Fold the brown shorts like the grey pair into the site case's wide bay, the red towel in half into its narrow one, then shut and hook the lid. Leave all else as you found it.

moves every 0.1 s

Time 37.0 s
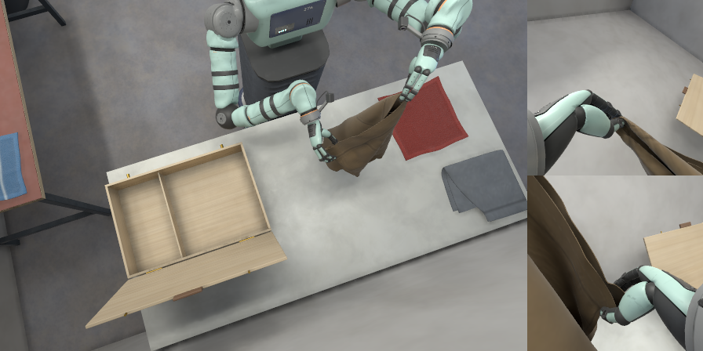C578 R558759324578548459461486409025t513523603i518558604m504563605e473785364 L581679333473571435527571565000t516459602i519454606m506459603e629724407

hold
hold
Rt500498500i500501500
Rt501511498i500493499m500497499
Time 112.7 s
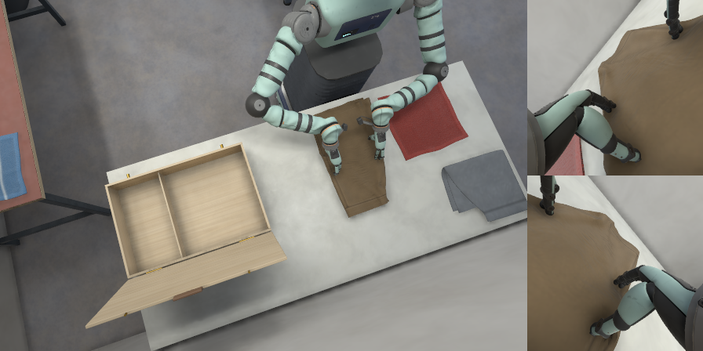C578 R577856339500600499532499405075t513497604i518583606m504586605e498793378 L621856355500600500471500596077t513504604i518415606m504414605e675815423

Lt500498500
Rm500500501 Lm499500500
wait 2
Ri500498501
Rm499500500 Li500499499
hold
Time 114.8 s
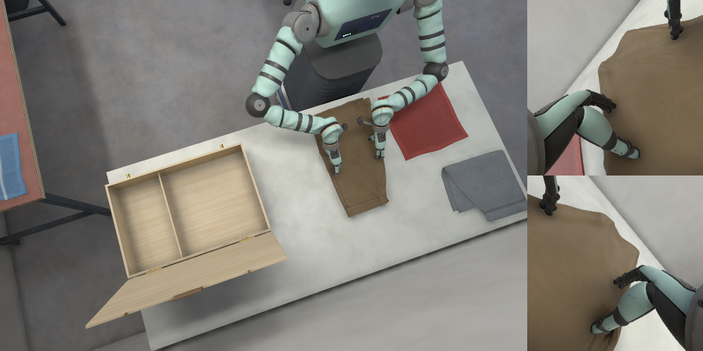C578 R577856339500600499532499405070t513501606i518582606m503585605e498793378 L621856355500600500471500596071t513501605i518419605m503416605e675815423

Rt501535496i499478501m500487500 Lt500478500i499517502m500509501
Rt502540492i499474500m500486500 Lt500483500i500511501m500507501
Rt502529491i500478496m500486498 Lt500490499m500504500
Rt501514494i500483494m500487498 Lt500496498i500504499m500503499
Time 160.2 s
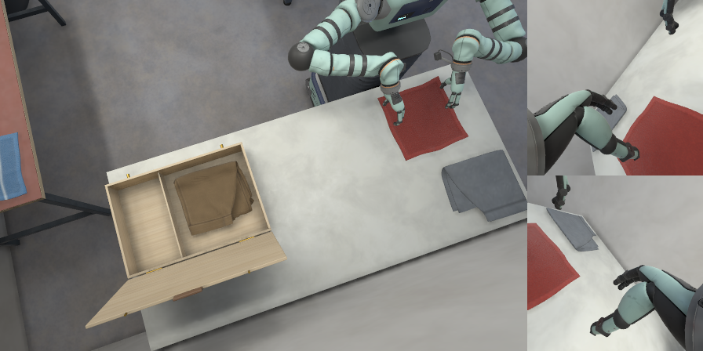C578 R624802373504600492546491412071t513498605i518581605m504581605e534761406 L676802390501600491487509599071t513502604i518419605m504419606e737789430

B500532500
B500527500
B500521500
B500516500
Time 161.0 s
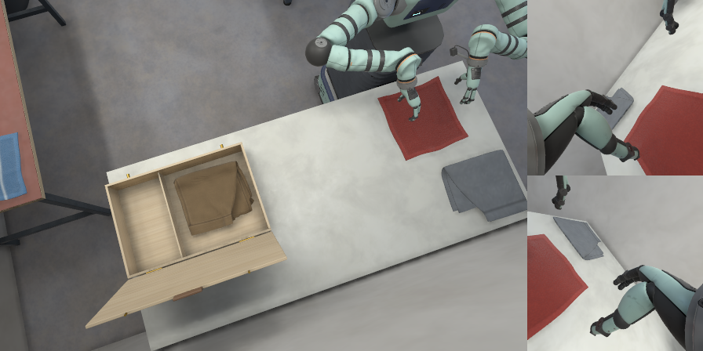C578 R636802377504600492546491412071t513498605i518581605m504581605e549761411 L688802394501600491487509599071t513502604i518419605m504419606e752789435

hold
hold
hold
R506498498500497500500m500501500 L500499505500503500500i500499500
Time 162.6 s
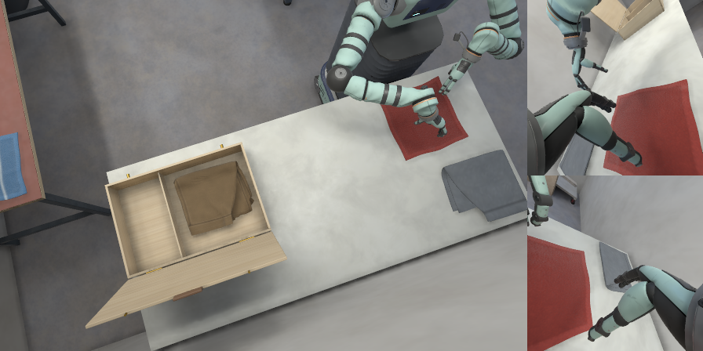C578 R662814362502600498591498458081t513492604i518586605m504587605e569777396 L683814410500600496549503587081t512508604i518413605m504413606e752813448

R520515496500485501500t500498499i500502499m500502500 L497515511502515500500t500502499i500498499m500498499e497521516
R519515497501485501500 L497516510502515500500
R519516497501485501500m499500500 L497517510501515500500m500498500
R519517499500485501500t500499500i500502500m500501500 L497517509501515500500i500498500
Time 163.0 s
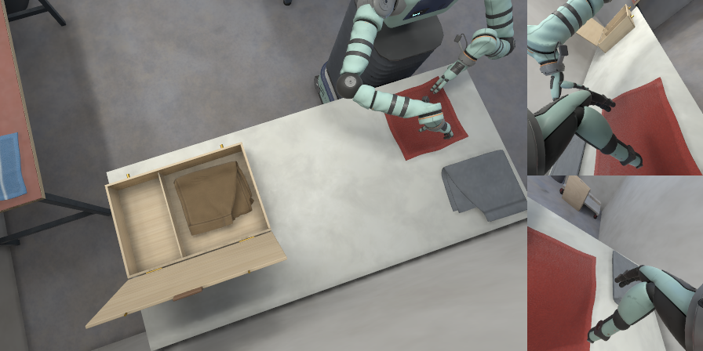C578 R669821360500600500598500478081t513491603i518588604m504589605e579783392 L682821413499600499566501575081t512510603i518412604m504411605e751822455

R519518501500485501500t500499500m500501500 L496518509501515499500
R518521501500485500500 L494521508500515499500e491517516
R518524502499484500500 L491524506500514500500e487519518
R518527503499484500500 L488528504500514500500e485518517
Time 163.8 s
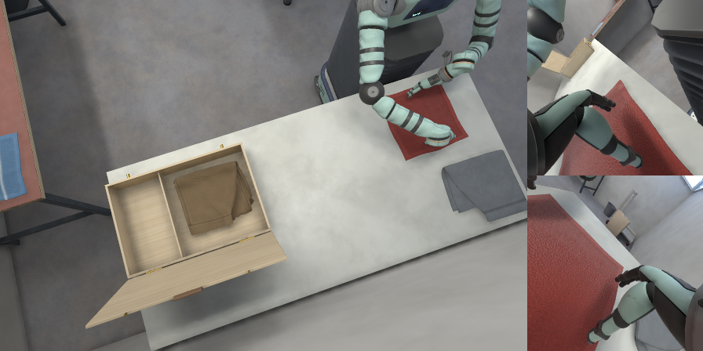C578 R687848361499600501596500528081t513490603i518589604m504589605e604798393 L671848417500600501593500538081t512510603i518412605m504410605e740836468

R510519504499492500500 L490519501499507500500
R505509503499496500500 L495510501499504500500
R501501502 L499502501
hold
hold
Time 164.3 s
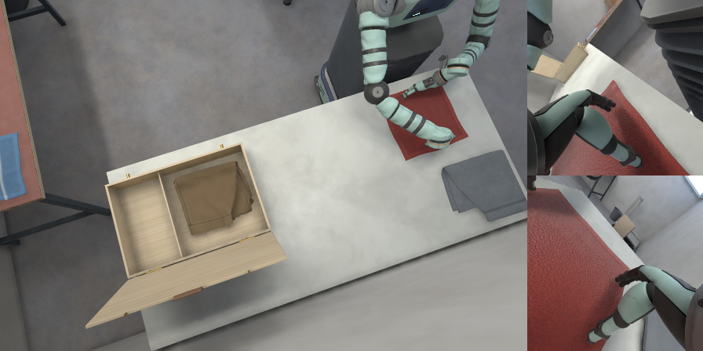C578 R689852361500600500595501533081t513490603i518589604m504589605e609801394 L669852417500600500594500533081t512510603i518412605m504410605e738838470

hold
hold
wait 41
R499503500 L499503501
R499508500 L499508501
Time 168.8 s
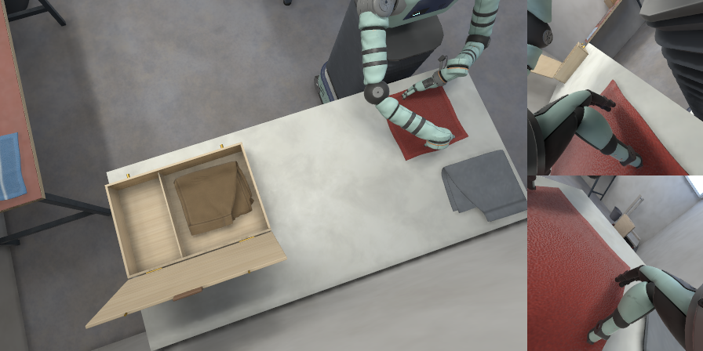C578 R688853361500600500595501533081t513490603i518589604m504589605e609801394 L669853417500600500594500533081t512510603i518412605m504410605e738838471

R499509501 L499509501
R499508502 L500509501
R500505502 L500505501
hold
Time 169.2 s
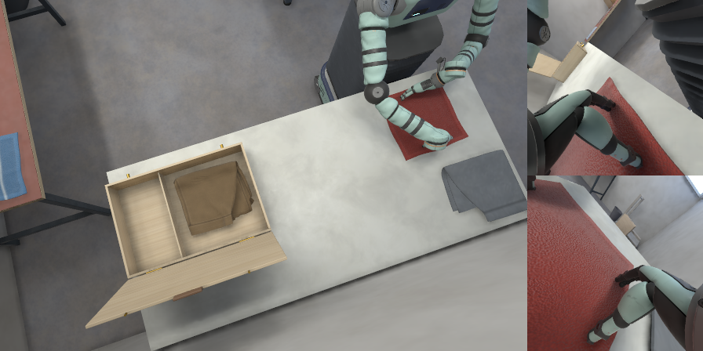C578 R688856361500600500595500533081t513490603i518589604m503589605e610803395 L669856417500600500594500533081t512510603i518412605m503410605e737839473

R499500501500500500500
hold
hold
Rt500504501i500496501m500498500 Lt500497501i499501500m500501500
Rt500509501i500492501m500493500 Lt500490502i500507501m500507500
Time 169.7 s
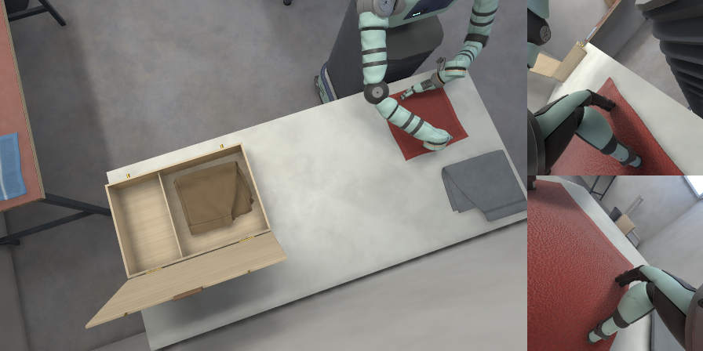C578 R688856361500600500595500533081t513490603i518589604m503590605e610803395 L669856417500600499594501533081t512510603i518413605m503410605e737839473

Rt500509501i500492501m500487500 Li500511500m500512500
Ri500493501 Lm500512500
Rt500506500i500494500m500494500 Lt500495500m500505500
R500500500t500512501i500492501m500497501 Lm500503500
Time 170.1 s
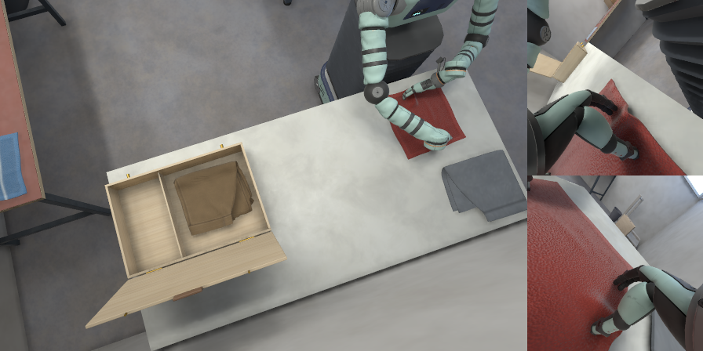C578 R688856361500600500595500533070t513498604i518581605m503579605e610803395 L669856417500600499594501533067t512502605i518423605m503421605e737839473

Rt501529498i499481500m500491500 Lt500497500m500502500
Rt502540493i499473498m500485499 Lt501490501i500510501m500505500
Rt502529494i500479498 Lt502475499i499519499m500510499
Rt503529487i500474492m500481497 Lt503461493i499527496m500515498
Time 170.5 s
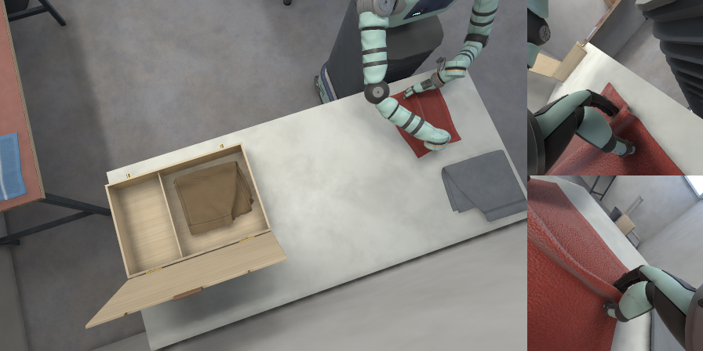C578 R688856361500600500595500533015t514534601i517558605m504565604e610803395 L669856417500600500594500533050t512491605i518432605m503426605e737839472

Rt501514494i500483495m500485498 Lt504460487i499528492m500517497
Rt500505498i500490497m500490499 Lt504467484i500526491m500520496
Rt502517491i499481493m500490498 Li500520493m500517497
Rt502522487i499478490m501488496 Lt502480489i499520492m500512498
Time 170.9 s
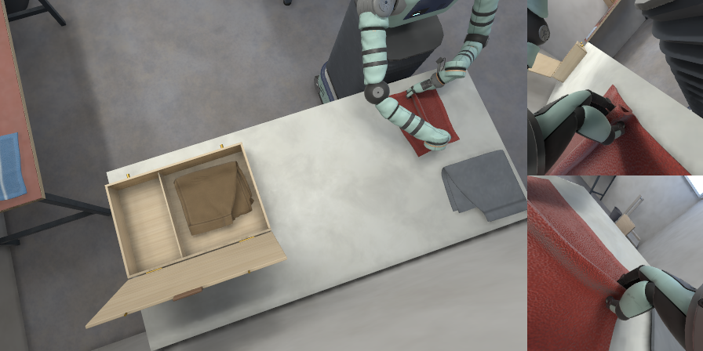C578 R688856361500600500595500533004t515537599i518553604m503555603e610803395 L669857417500600500594500533003t515464600i519450602m503446601e737839473

Rt502523486i499477490m501488496 Lt502478488i497521491m500508499
Rt503524486i499477489m501488496 Lt503476486i499523489m501508498
Rt503525485i499476489 Lt504475485i499524489m501508498
Ri498475488m500488495 Lt504473484i499525488m501509497
Rt502526484m499487495 Lt504472483i499526487m500509497
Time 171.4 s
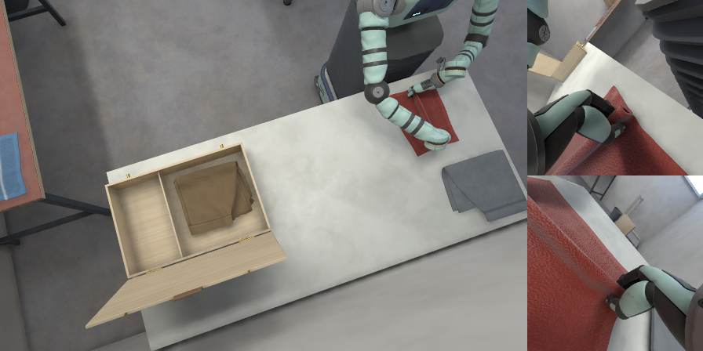C578 R688856361500600500595500533002t516538600i519552605m504551604e610803395 L669856417500600500594500533000t514466601i518452604m504454603e737839472

Ri498474487 Lt504471482i498527486m500510496
Rt502527483m500487494 Lt504470482
Ri498473487m501487494 Lt504469481i498527485m500510495
Li498528485
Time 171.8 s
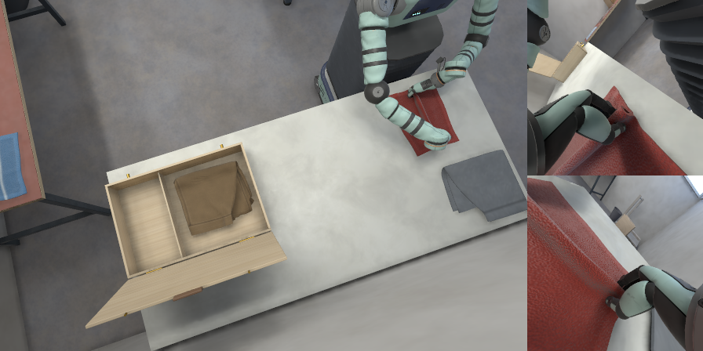C578 R688856361500600500595500533001t515537601i517552605m502550604e610803395 L669856417500600500594500533000t515466602i518453605m503455603e737839472

R499497500t503528482m502487494 L500496501t504468480m501510495
R499490500m502487494 L500490501t504467480
R499481500t503529482i498473486 L500481500t504466479i498529483m502510495
R500471502m501487494 L500472501e503491484
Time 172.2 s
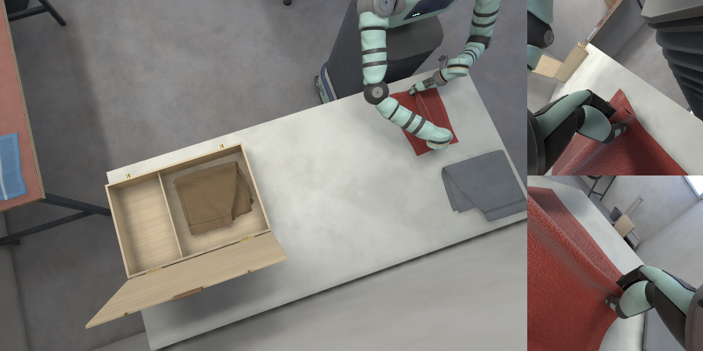C578 R688852361500600500595500533001t515537601i518552605m503550605e609801394 L669852417500600500594500533000t515467603i518453606m505456603e738838470

R500466502t503529481 L500467502e504489481
R500466501i498472485m501486493 L499466502e505486479
R499467500499500500500t503530481 L500467500t504465478i497529483e506484478
R500467500498500499500 L501467499e507482477
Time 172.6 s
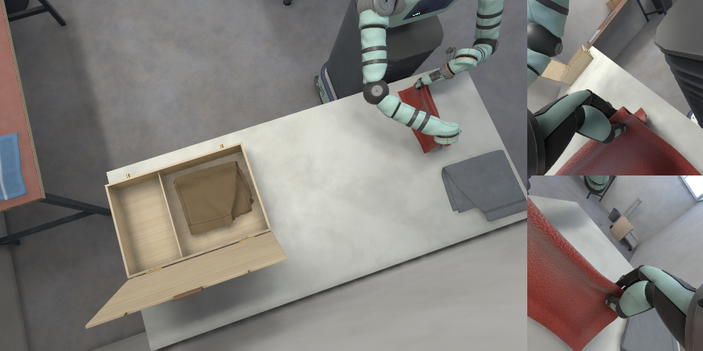C578 R688836361500600498595501533001t515537601i518552606m501549605e606794391 L669836417500600499594500533000t515467603i518454606m507457603e740832461

R501467499497500498500 L501467499e507480477
R501467498496500498500m503486493 L502468497500501500500m497511494e507479477
R501467496496500499500i499471485 L502468496e506477478
R502468494496501499500 L503468494e506476478
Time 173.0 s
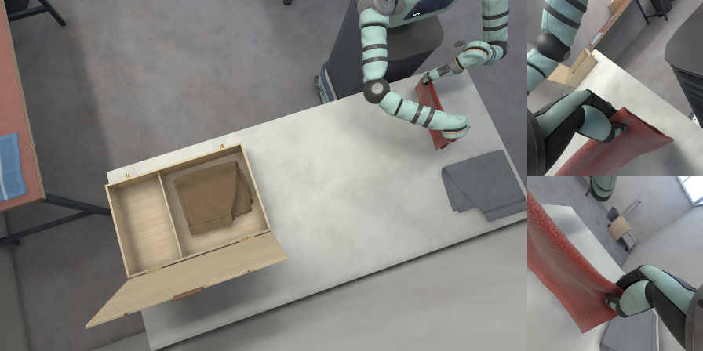C578 R689824359502600493595500533001t515538602i518552606m503549605e605787389 L670824415500600499595500532000t515467603i518454606m507457604e743822451

R503468493496501499500t503530480 L503468492i496530483e505475480
R503468492496500499500 L503468491e505475481
R503468490496500498500 L504468490t504464477e504474482
R504469489496501498500 L505469490500501500500e504475484
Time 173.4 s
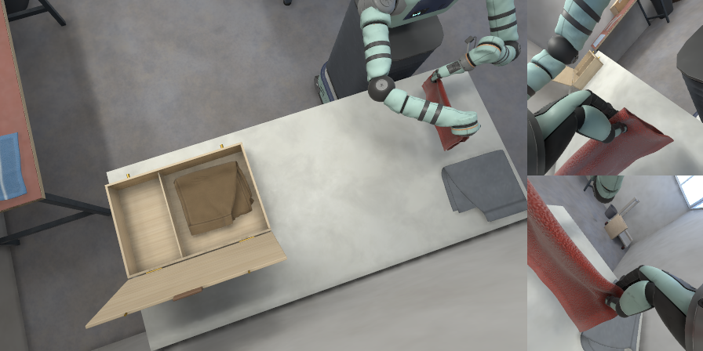C578 R690809354504599487595500532001t515538602i517552606m504549605e606780388 L672809410500600500595500532000t515468603i518455606m507457604e745810442

R504468489496501499500 L505468489e503475485
R504468488496500499500 L505469487e502475487
R504473489496500498500 L505473488m498511494e501478489
R503479491497501499500 L504479491
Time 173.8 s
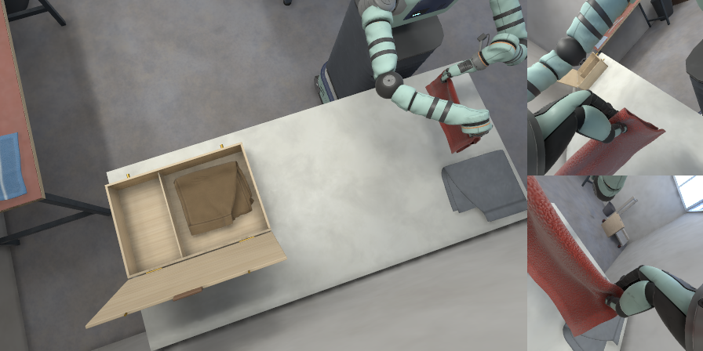C578 R692797348506598482595500531001t515538602i517552606m504549605e610772387 L674797404500600500595500531000t515468603i518455606m504458604e747799436

R502486494498501500500 L503486495i496530482m499511493
L501493499t504462476i496531482m502511493
hold
hold
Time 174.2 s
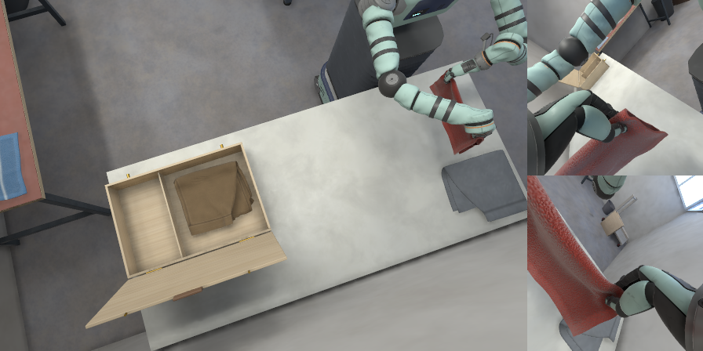C578 R693794347506598480595500531001t515538602i517552606m504549605e612770387 L675794403500600500595500531000t515468604i518455606m503458604e747796435

hold
Lm501511493
hold
R500499502
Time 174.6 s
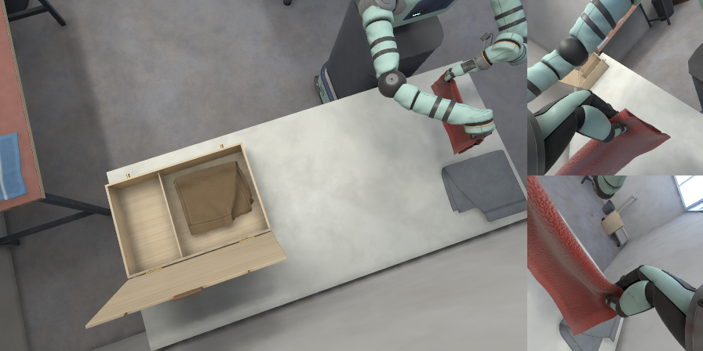C578 R693794347506598480595500531001t515538602i517552606m504549605e612770387 L675794403500600500595500531000t515468604i518455606m504459604e747796435

hold
hold
hold
hold
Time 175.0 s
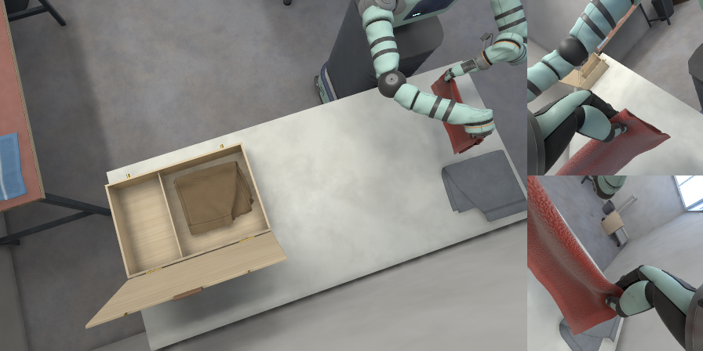C578 R693795347506598480595500531001t515538602i517552606m504549605e612770387 L675794403500600500595500531000t515468604i518455606m505459604e747796435

hold
hold
hold
hold
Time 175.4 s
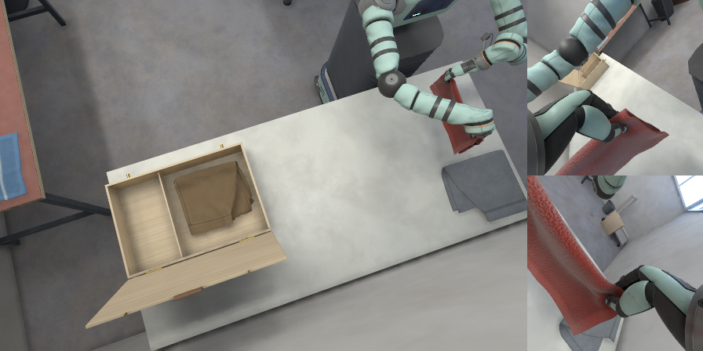C578 R693795347506598480595500531001t515538602i517552606m504549605e612770387 L675794403500600500595500531000t515468604i518455606m505459604e747796435

hold
hold
hold
hold
hold
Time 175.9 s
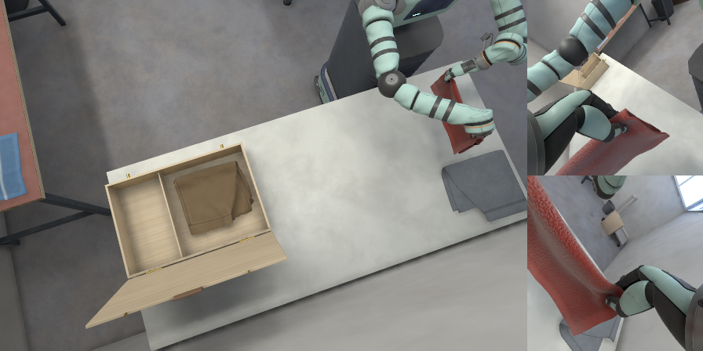C578 R693795347506598480595500531001t515538602i517552606m504549605e612770387 L675794403500600500595500531000t515468604i518455606m505459604e747796435

hold
hold
hold
B500498500
B500494500
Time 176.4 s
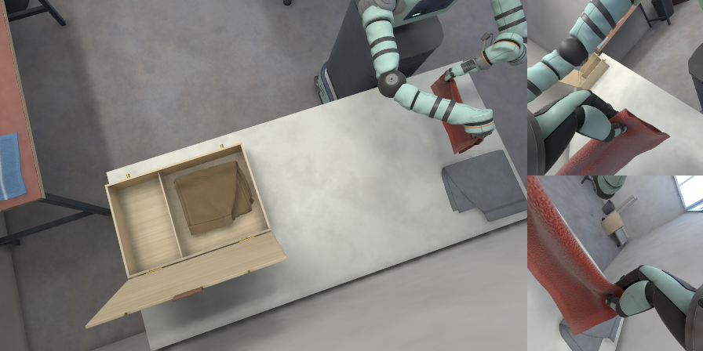C578 R693795347506598480595501531001t515538602i517552606m504549605e612770387 L674794403500600500595500531000t515468604i518455606m505459604e747796434

L498499501 B500490500
B500485500
B500481500
B500477500
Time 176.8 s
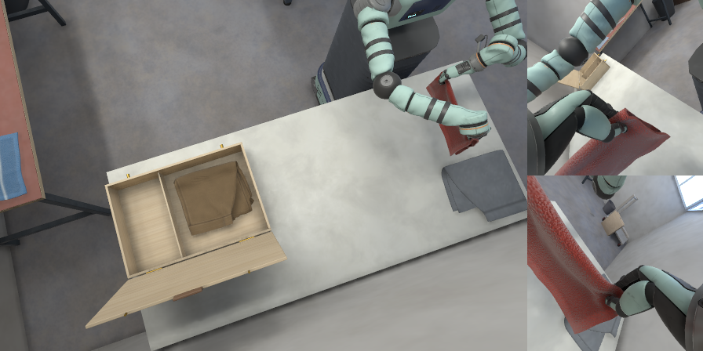C578 R687795346506598480595501531001t515538602i517552606m504549605e606770385 L669795401500600500595500531000t515468604i518455606m505459604e740796433

B500473500
B500469500
B500466500
B500462500
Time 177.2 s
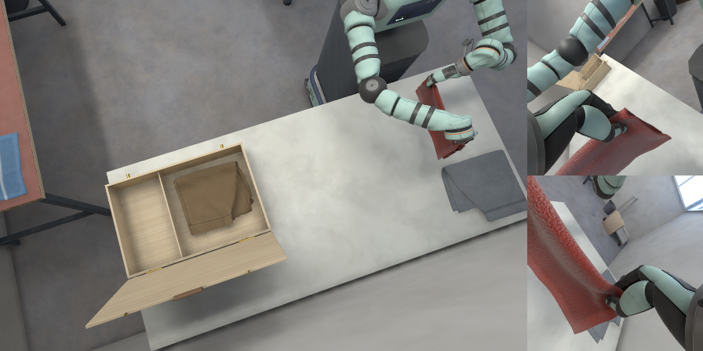C578 R674795341506598480595501531001t515538602i517552606m504549605e593770381 L656795397500600500595500531000t515468604i518455606m505459604e728796429

B500458500
B500455500
B501452500
B501448500
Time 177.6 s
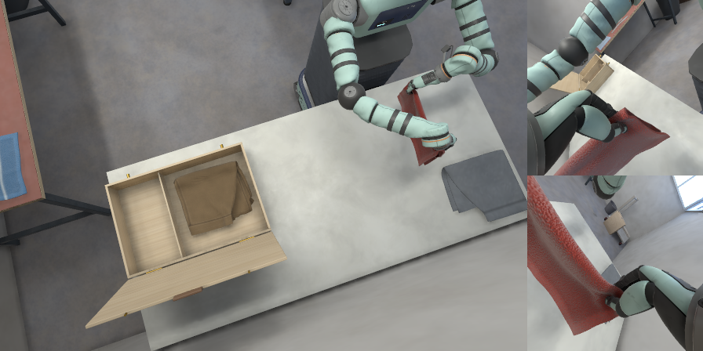C578 R655795335506598480595501531001t515538602i517552606m504549605e574770375 L637794391500600500595500531000t515468604i518455606m505459604e709796422

B500445500
B500442500
B500440500
B500438500
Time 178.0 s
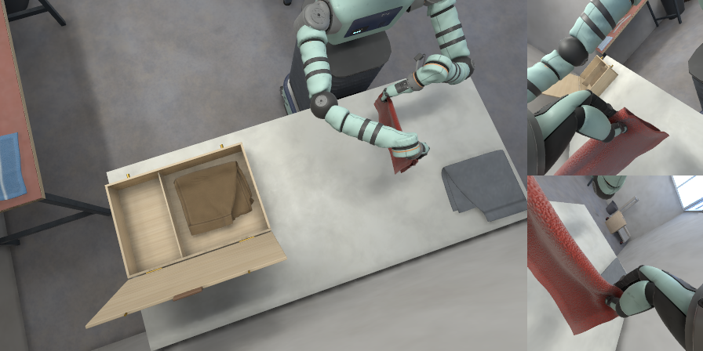C578 R631795328506598480595501531001t515538602i517552606m504549605e550770367 L613795383500600500595500531000t515468604i518455606m505459604e685796415

B500436500
B500433500
B500431500
B500430500
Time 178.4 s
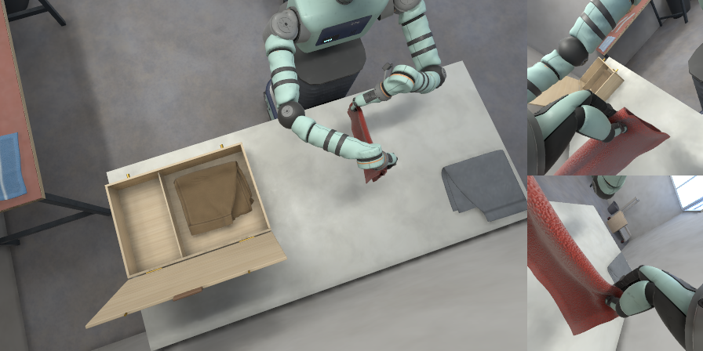C578 R603795319506598480595501531001t515538602i517552606m504549605e522770358 L585795374500600500595500531000t515468604i518455606m505459604e656796406

B500429499
B500428499
B501427500
B501426500
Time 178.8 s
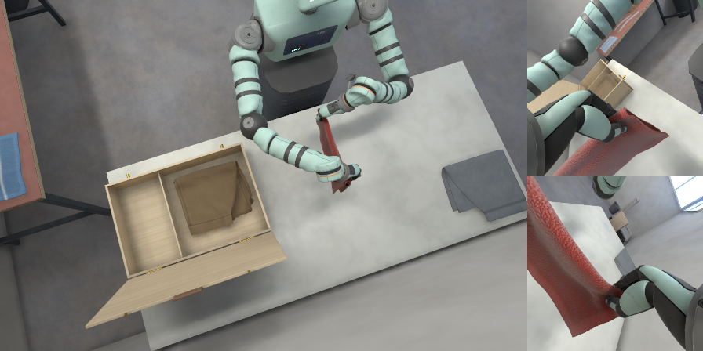C578 R572795309506598480595500531001t515538602i517552606m504549605e491770349 L554794365500600500595500531000t515468604i518455606m505459604e626796396

B500426500
B500426500
B500426500
B500426500
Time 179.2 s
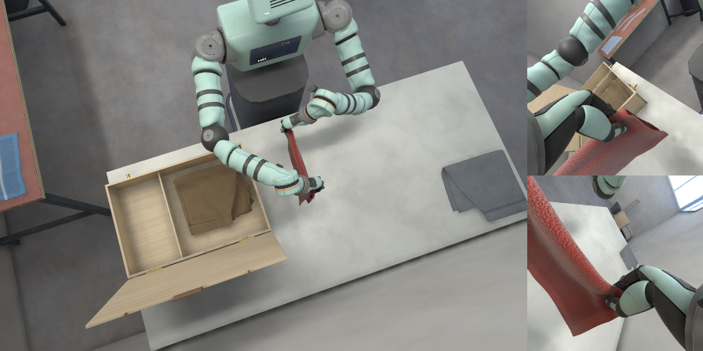C578 R540795299506598480595500531001t515538602i517552606m504549605e460770339 L522795354500600500595500531000t515468604i518455606m505459604e594796386

B500427500
B501428500
B501429500
B500430500
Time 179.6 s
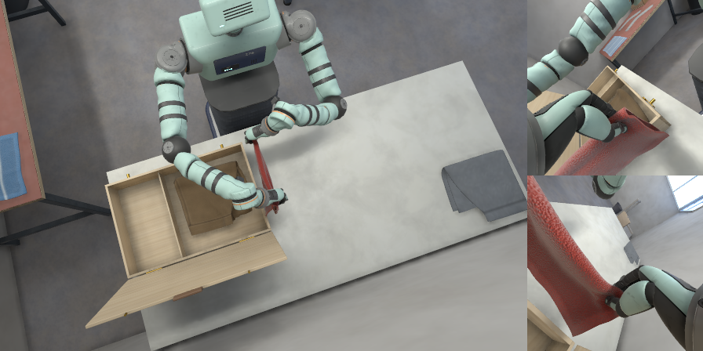C578 R510795289506598480595500531001t515538602i517552606m504549605e429770329 L491795344500600500595500531000t515468604i518455606m505459604e564796376

B500432500
B500434500
B500436500
B500438500
